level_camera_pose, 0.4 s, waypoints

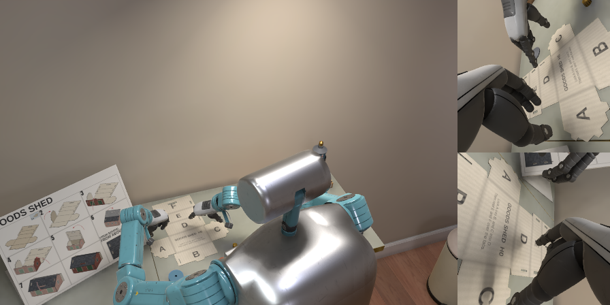R -57 1368 1263, 5 93 37, -99 0 14, 72, tips 15 -12 123, 15 106 124, 6 44 75. L -230 1333 1171, -16 96 21, -65 5 -76, 33, tips 15 -23 125, 21 -71 126, 4 -71 125. Base. Camera 2300, 2 64 77, 100 -2 0
R486842566505593537401500514072t500500500i500500500m500500500 L443833543484596521435505424033t500500500i500500500m500500500 B500500500

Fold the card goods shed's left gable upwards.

R486853565506593537401501514072 L439847545481596522453511412034
